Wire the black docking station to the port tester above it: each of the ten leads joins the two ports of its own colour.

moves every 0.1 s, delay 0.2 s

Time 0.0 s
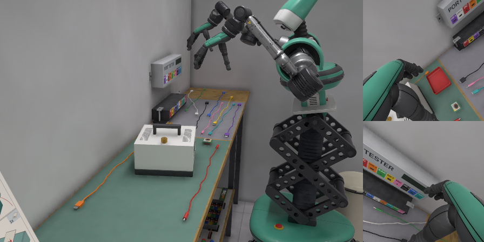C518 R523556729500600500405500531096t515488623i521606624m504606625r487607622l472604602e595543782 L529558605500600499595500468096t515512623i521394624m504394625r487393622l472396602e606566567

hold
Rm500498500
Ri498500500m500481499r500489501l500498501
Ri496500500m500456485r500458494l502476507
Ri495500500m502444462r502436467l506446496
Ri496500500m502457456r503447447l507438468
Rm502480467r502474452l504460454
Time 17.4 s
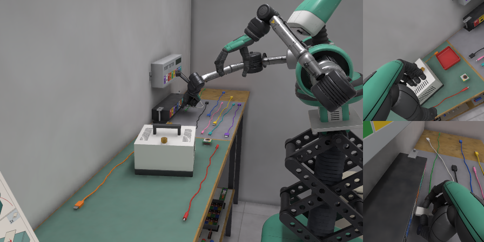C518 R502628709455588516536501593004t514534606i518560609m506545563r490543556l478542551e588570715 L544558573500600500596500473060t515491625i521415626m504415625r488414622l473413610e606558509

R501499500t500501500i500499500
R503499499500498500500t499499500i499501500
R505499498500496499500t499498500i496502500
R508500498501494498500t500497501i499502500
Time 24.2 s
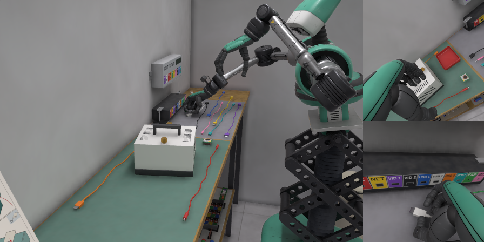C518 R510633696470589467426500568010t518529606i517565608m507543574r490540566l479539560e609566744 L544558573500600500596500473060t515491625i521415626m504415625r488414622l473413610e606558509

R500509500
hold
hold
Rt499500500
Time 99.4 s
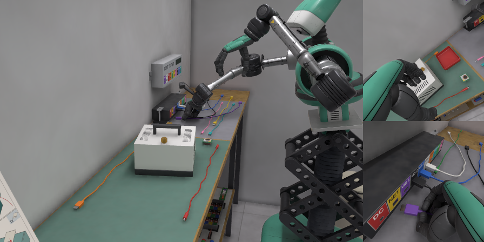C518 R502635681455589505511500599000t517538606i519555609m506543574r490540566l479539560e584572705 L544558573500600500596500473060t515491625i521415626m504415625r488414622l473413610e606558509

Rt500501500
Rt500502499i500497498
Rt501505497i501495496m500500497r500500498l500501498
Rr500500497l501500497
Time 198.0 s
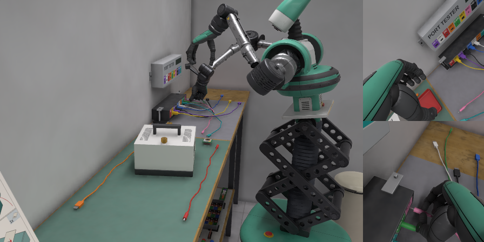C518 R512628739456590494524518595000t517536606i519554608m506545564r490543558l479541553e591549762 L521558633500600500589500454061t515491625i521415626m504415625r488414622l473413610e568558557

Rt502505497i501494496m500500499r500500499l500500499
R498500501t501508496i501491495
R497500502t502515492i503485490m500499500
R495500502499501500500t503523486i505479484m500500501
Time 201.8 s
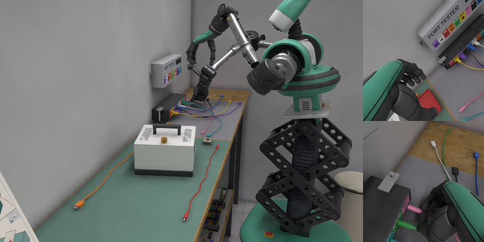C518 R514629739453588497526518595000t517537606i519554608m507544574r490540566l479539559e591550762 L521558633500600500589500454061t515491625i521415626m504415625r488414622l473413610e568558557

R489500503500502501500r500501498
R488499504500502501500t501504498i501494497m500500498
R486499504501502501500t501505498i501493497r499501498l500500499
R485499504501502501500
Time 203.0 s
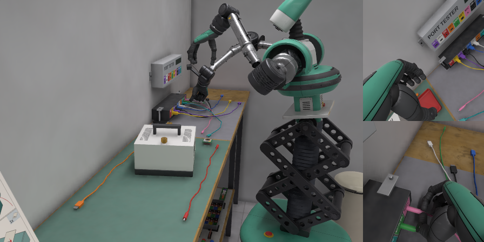C518 R513629739451587500530517594000t516537606i519553606m507544569r490541562l479540556e590551761 L521558633500600500589500454061t515491625i521415626m504415625r488414622l473413610e568558557

R502501500t501493501i498512501r500499504l500499504
R501500500500500499500t501492501i498513501m499500504l500500502
Ri499506501r500500502l501500501
R501497499t500496500i500501500
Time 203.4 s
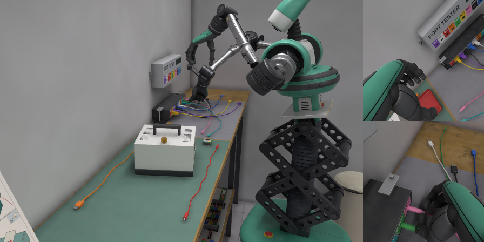C518 R513629739452587499530517594007t518531607i518563607m507543573r490540565l478539559e590550761 L520558633500600500589500454061t515491625i521415626m504415625r488414622l473413610e568558557

R502493499t499500500
R503488499503500499500i500499500
R506485498509500497500
R507486496512500496500t500501500
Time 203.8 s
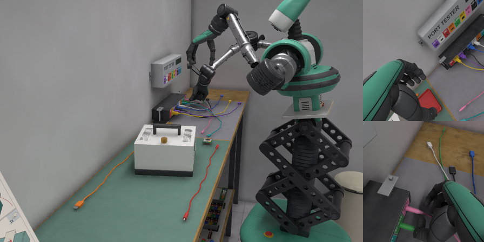C518 R514626739452588501530516594010t517529607i518565608m506543574r490540566l479539559e591549761 L520558633500600500589500454061t515491625i521415626m504415625r488414622l473413610e568558557

R506489496511500496500
R503494498507500498500
hold
R500499500
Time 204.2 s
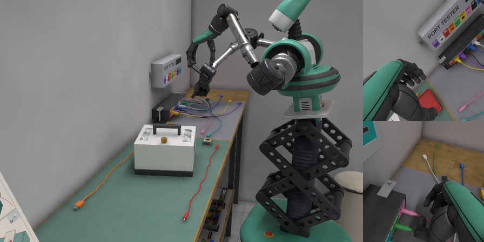C518 R516622738456589513530501595010t517529607i518565608m506543574r490540566l479539559e588546757 L521558633500600500589500454061t515491625i521415626m504415625r488414622l473413610e568558557

hold
hold
hold
hold
R500500500
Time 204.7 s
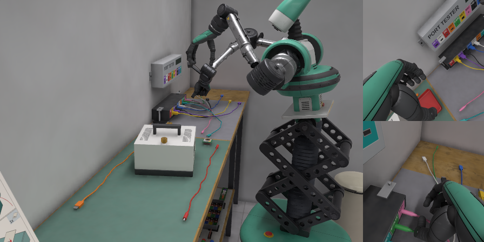C518 R516622738456589514530500595010t517529607i518565608m506543574r490540566l479539559e588546756 L521558633500600500589500454061t515491625i521415626m504415625r488414622l473413610e568558557

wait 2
R500496500
R500490500t501504498i501495498m500500499r500500499l500500499
R500482500t500502500i500498500m501500500r501500500l500500501
R500478500t500504499i500496499m500500499r500500499l500500499
R500480500t501508497i501493497m500500497r500500498l500501498
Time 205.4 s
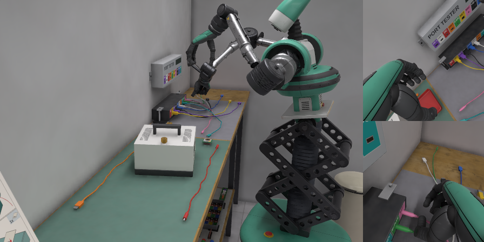C518 R516618738456589513530500595006t518532606i518562607m506543574r490540566l479539559e589544757 L520558633500600500589500454061t515491625i521415626m504415625r488414622l473413610e568558557

R500486500t500499500i500499500m500500501r499500500l501500500
R500493500t501503499i501496499m500500499r500500499l500500499
Rt499496502i499504502m500500502r500500502l500500501
Rl500500501
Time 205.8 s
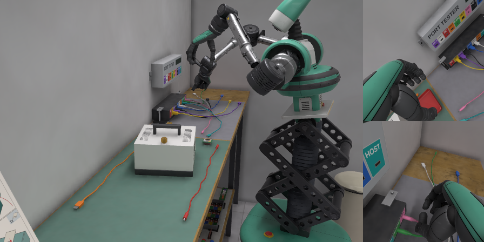C518 R516612738456589513530500595002t518534605i519559606m506543573r490540565l479539559e590541757 L521558633500600500589500454061t515491625i521415626m504415625r488414622l473413610e568558557

hold
hold
B499503502
B497510505
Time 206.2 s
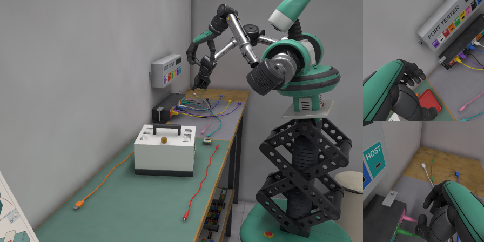C518 R516612738456589514530500595005t517533606i518562607m506543574r490540566l479539559e590541757 L521558633500600500589500454061t515491625i521415626m504415625r488414622l473413610e568558557

B495518509
B494525513
B492531517
B490536520
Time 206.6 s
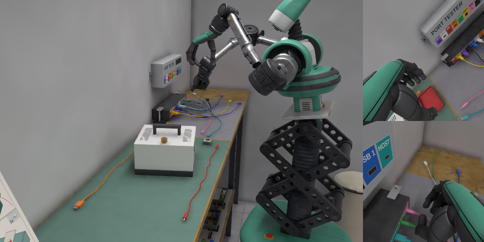C518 R513612729456589512528501596005t517533606i518562607m506543574r490540566l479539559e586541750 L520558624500600499590500457061t515491625i521415626m504415625r488414622l473413610e570558549

B488541522
B487545524
B486548526
B485550528
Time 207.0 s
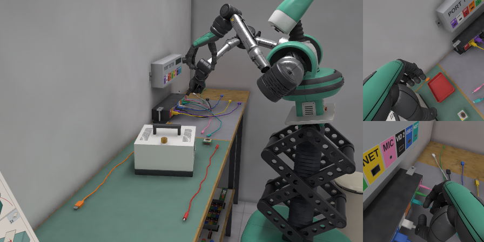C518 R506612704455589510522501598005t517533606i518562607m506543574r490540566l479539559e578541729 L520558600500600499593500462061t515491625i521415626m504415625r488414622l473413610e574558528

B485551528
B485551528
B486550527
B486548526
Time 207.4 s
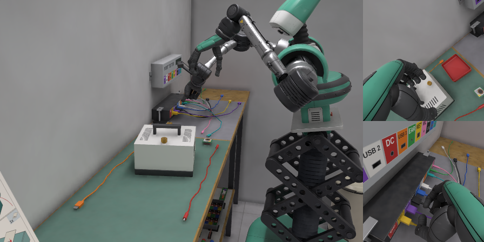C518 R500612671455589506514500599005t517533606i518562607m506543574r490540566l479539559e569541702 L522558568500600500595500470061t515491625i521415626m504415625r488414622l473413610e582558501

B487544525
B488540523
B490535519
B492530516
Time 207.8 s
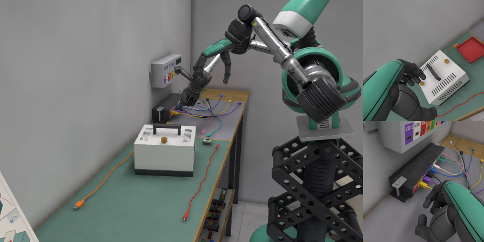C518 R496612641454589503507500600005t517533606i518562607m506543574r490540566l479539559e563541677 L526558539500600500597500477061t515491625i521415626m504415625r488414622l473413610e591558478

B494524513
B496517509
B497509505
hold
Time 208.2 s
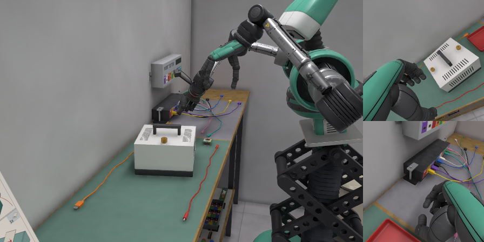C518 R495612624454589501503500600005t517533606i518562607m506543574r490540566l479539559e561541663 L529558524500600500598500481061t515491625i521415626m504415625r488414622l473413610e596558465

hold
hold
hold
hold
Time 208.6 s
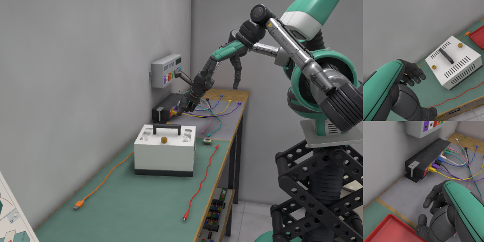C518 R496612624454589501502500600005t517533606i518562607m506543574r490540566l479539559e561541663 L529558524500600499598500481061t515491625i521415626m504415625r488414622l473413610e596558465

hold
hold
hold
R497500498500497500500
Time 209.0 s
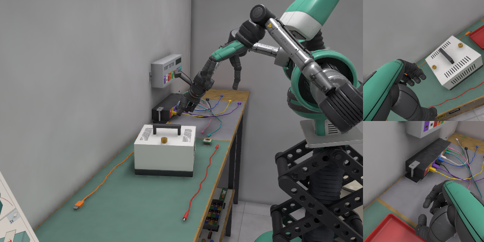C518 R495612623454589501502500600005t517533606i518562607m506543574r490540566l479539559e561541662 L529558524500600500598500481061t515491625i521415626m504415625r488414622l473413610e596558464

R494500494501493500500
R489500490501488499500
R486501488502485499500
R483501486502483500500
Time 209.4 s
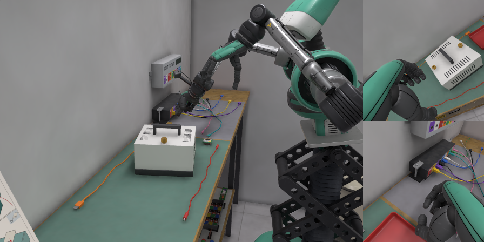C518 R493612621455589497493499600005t517533606i518562607m506543574r490540566l479539559e561541662 L529558524500600500598500481061t515491625i521415626m504415625r488414622l473413610e596558464

R483502485502482500500
R483502485502481500500
R483502485502481500500
R483503485501482500500
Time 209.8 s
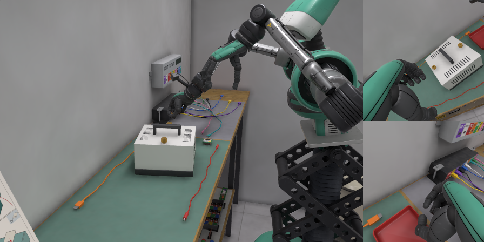C518 R486613615457590489468496595005t517533606i518562607m506543574r490540566l479539559e560541660 L529558524500600500598500481061t515491625i521415626m504415625r488414622l473413610e596558464

R483503486501482500500
R483503486502482501500
R483504486502482501500
R483505485502481501500
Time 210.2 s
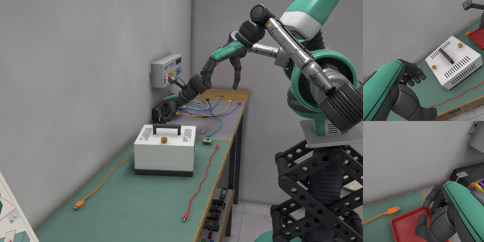C518 R479615608461590481444494583005t517533606i518562607m506543574r490540566l479539559e560543660 L529558524500600500598500481061t515491625i521415626m504415625r488414622l473413610e596558464

R483506485501481501500e497511499
R483507485501482501500e497517501
R483508486501482501500e496519499
R482513487501483501500e497517495
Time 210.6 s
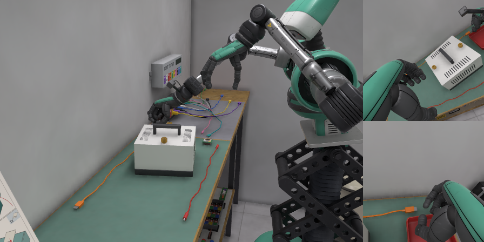C518 R472617602467591473424492565005t517533606i518562607m506543574r490540566l479539559e559547659 L529558524500600500598500481061t515491625i521415626m504415625r488414622l473413610e596558464

R482517489501486501500
R487517494501491501500
R493514498
R497508500
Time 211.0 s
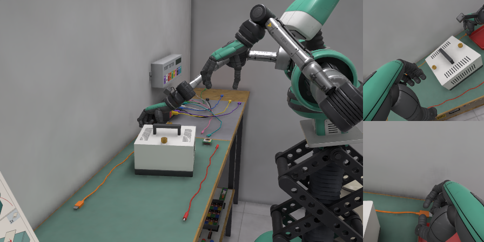C518 R465624597472591469413490548005t517533606i518562607m506543574r490540566l479539559e558554656 L529558524500600500598500481061t515491625i521415626m504415625r488414622l473413610e596558464

hold
hold
hold
R498502499499502500500
R495504497497504499500
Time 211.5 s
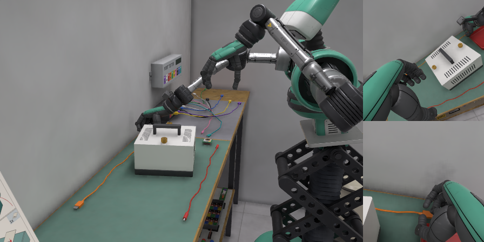C518 R464626597472591469413490548005t517533606i518562607m506543574r490540566l479539559e558555655 L529558524500600500598500481061t515491625i521415626m504415625r488414622l473413610e596558464

R490507493495507499500
R487509491495508499500
R490511492496507500500e499520483
R495511496e500518492
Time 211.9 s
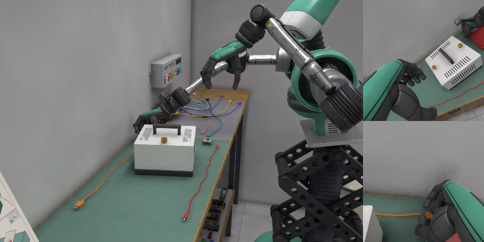C518 R460629594471589466418494557005t517533606i518562607m506543574r490540566l479539559e557560649 L529558524500600500598500481061t515491625i521415626m504415625r488414622l473413610e596558464

R499512500e501515497
R499510501e502511497
R500510500e501511497
R500509499e501510498
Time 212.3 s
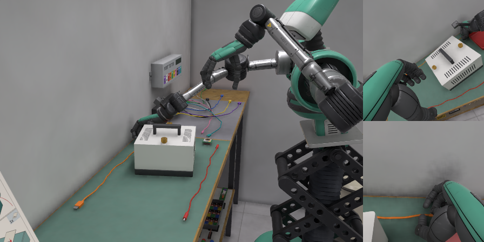C518 R459633594469589466419495558005t517533606i518562607m506543574r490540566l479539559e557566647 L529558524500600500598500481061t515491625i521415626m504415625r488414622l473413610e596558464

R500505499e500506500
hold
hold
hold
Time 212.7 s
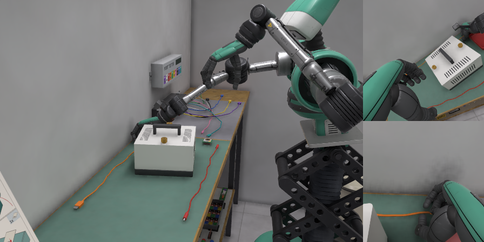C518 R459635594469589466419494558005t517533606i518562607m506543574r490540566l479539559e558569646 L529558524500600500598500481061t515491625i521415626m504415625r488414622l473413610e596558464

hold
hold
Rt500502500i500498500
R500501500t500505500i500496500e501504501
Ri500495500e501504502
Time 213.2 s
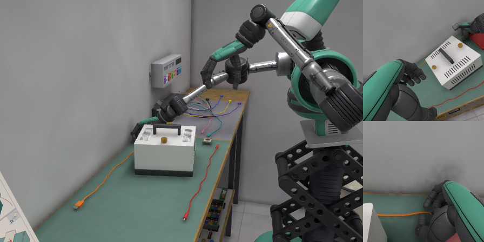C518 R459635594469589467419494558005t517533606i518562607m506543574r490540566l479539559e558569646 L529558524500600500598500481061t515491625i521415626m504415625r488414622l473413610e596558464

Ri500495500
Ri500495500
Ri500495500
Rt500501500i500495500
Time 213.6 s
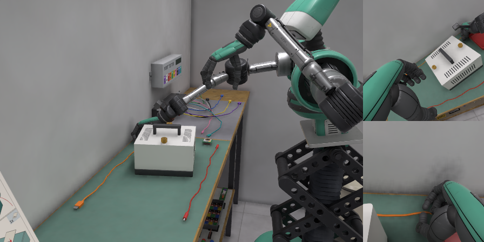C518 R459635594469589466419494558000t517537606i518557608m506543574r490540566l479539559e558570647 L529558524500600500598500481061t515491625i521415626m504415625r488414622l473413610e596558464

R501500500t500502500i500496500
R501497500t500503500i501495499
R501493500t500504500i501495498e500501504
R501488500t500505500e501501506
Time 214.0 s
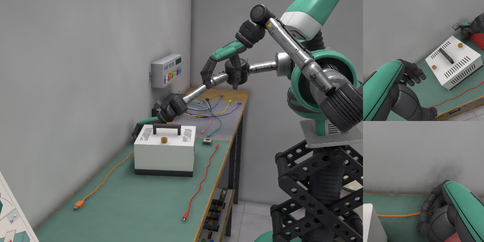C518 R459635594469589466419494558000t517539606i519552608m506543574r490540566l479539559e558569647 L529558524500600500598500481061t515491625i521415626m504415625r488414622l473413610e596558464

R501484501t500502500i500499499e500498507
R502481503t500503498i500496497r500500499
R503479504t501505496i502493495m500500498r500500497l500500498
R503483504t501507495i502491494m500500497l501500497
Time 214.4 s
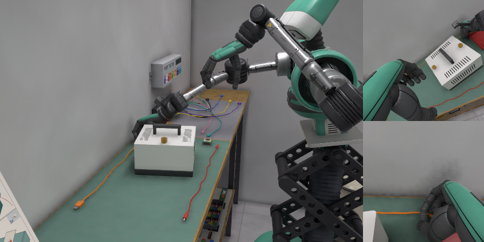C518 R459630594469589466419494558000t517540608i519552609m506543574r490540566l479539559e558568650 L529558524500600500598500481061t515491625i521415626m504415625r488414622l473413610e596558464

R503488503m500500497r500500497
R502494502i500492495m500500497r500500497l501501497
Rt500507496m500500497r500500497
Rm500500497r500500497l500500498
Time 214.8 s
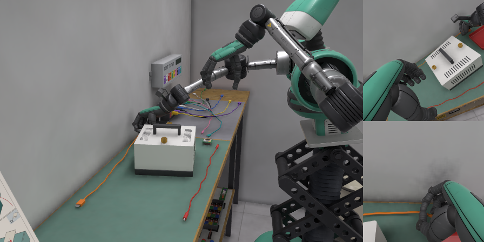C518 R460624596469589466419494558000t518539607i520552609m506543571r490540563l479539557e558565654 L529558524500600500598500481061t515491625i521415626m504415625r488414622l473413610e596558464

Rm500500497r500500497l500500498
Rm500500497l500500498
R500499500m500500497r500501497l500501498
R502495504500501499500t500508495m500500497l500501498
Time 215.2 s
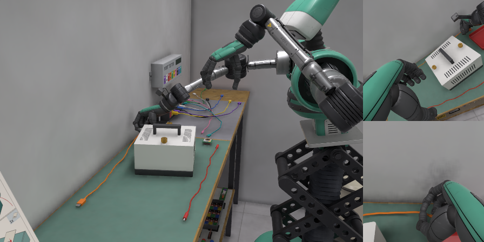C518 R460623596469589466419494558000t518539607i520552609m506543567r490540559l479540554e558565654 L529558524500600500598500481061t515491625i521415626m504415625r488414622l473413610e596558464

R505490509m500501498
R509482519501501498500m500501498r500501499l500501499
R512475528503501497500l500501499
R514468533503501496500m500501499r499501499
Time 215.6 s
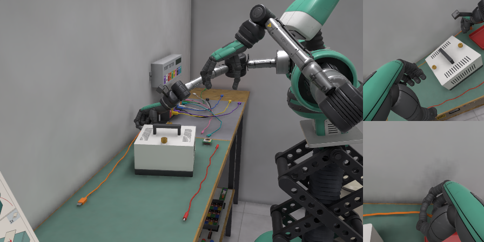C518 R462620599470589467420495559000t518539607i520552609m506544564r490541557l478541552e558563658 L529558524500600500598500481061t515491625i521415626m504415625r488414622l473413610e596558464

R516466535503501495500r499501499
R517465536503501495500
R517465537503501495500r500502499
R517466538503501496500
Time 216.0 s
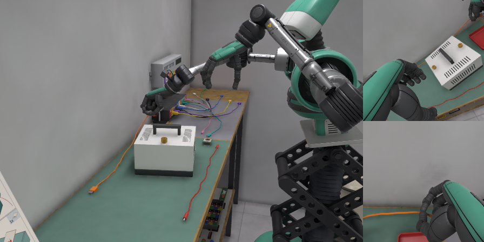C518 R469606614475592471420497560000t518539607i520552609m506545563r490542556l478542551e562554672 L529558524500600500598500481061t515491625i521415626m504415625r488414622l473413610e596558464

R518467539503501496500
R519470540503501496500
R520473542502501496500
R521477543502501497500
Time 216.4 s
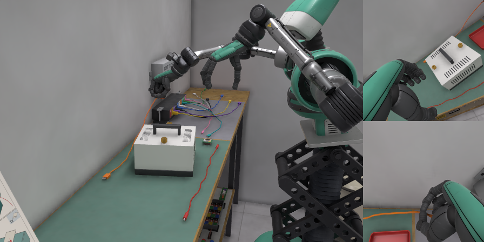C518 R476593630479595475421498562000t518539607i520552609m506545563r490543556l478542551e569547685 L529558524500600500598500481061t515491625i521415626m504415625r488414622l473413610e596558464

R521481545502502497500
R522485546502502497500
R522488546
R522489546501501499500
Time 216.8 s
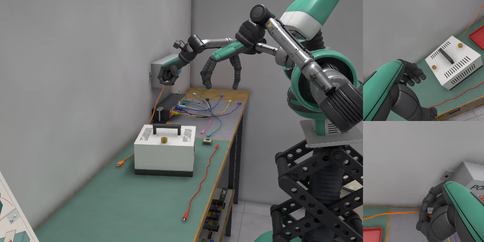C518 R485585648482596478423500563000t518539607i520552609m506545563r490543556l478542551e580544697 L529558524500600500598500481061t515491625i521415626m504415625r488414622l473413610e596558464

R523490547501502499500
R523491547501502498500
R523491546501501498500
R523491546502501499500e534501518
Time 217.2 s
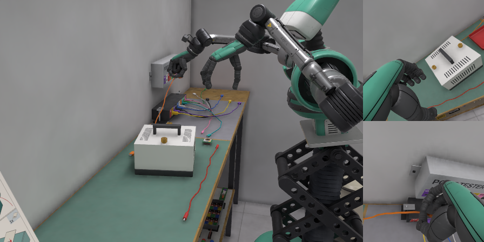C518 R495580668483596480424500565000t518539607i520552609m506545563r490543556l478542551e594545708 L529558524500600500598500481061t515491625i521415626m504415625r488414622l473413610e596558464

R523492546502502499500
R521492544
R519492539501501499500
R514494529501501499500
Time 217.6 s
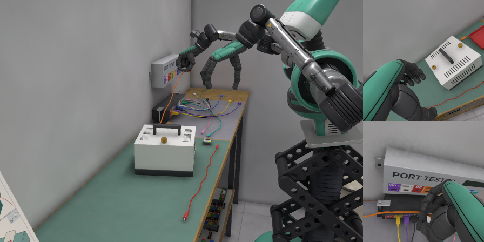C518 R505577687484597482425500567000t518539607i520552609m506545563r490543556l478542551e608547714 L529558524500600500598500481061t515491625i521415626m504415625r488414622l473413610e596558464

R509497518
R504498509
hold
hold
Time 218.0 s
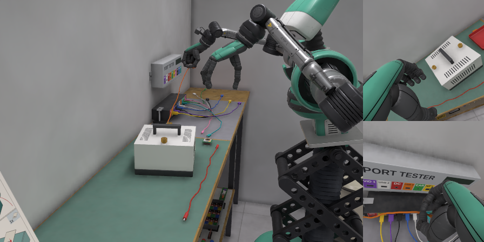C518 R509576696484597483426500567000t518539607i520552609m506545563r490543556l478542551e614548716 L529558524500600500598500481061t515491625i521415626m504415625r488414622l473413610e596558464

hold
hold
hold
hold
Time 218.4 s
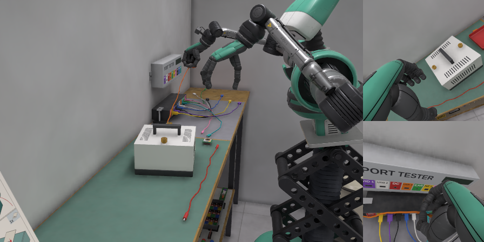C518 R509575696485597483426500567000t518539607i520552609m506545563r490543556l478542551e614548716 L529558524500600500598500481061t515491625i521415626m504415625r488414622l473413610e596558464

hold
B499499500
B499498500
B499498500
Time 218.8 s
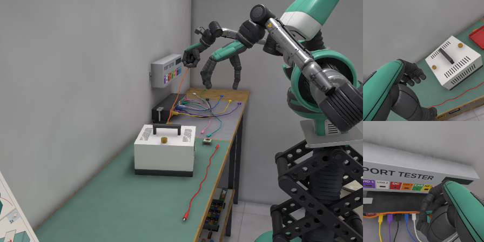C518 R509575696485597483426500567000t518539607i520552609m506545563r490543556l478542551e614548716 L529558524500600500598500481061t515491625i521415626m504415625r488414622l473413610e596558465

B499498500
R500500500 B499497500
B499497500
B498497500
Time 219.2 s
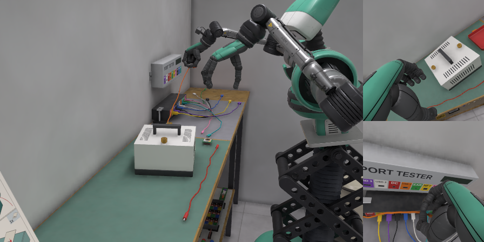C518 R510575697485597483426500567000t518539607i520552609m506545563r490543556l478542551e614548717 L530558525500600500598500481061t515491625i521415626m504415625r488414622l473413610e597558465

B498496500
B498496500
B498496500
B498496500
